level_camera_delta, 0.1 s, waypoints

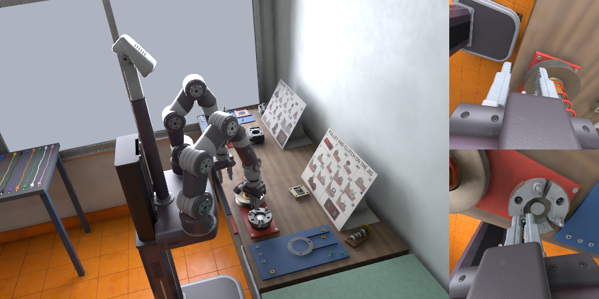R 12 1087 1254, 0 100 -2, 74 -1 -68, 8. L -117 1058 1438, 1 100 0, 93 -1 37, 39. Base. Camera 1188, -6 53 85, 99 11 0

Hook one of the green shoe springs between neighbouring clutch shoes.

R499517503501499500492 L500500500500501501500 B500499500
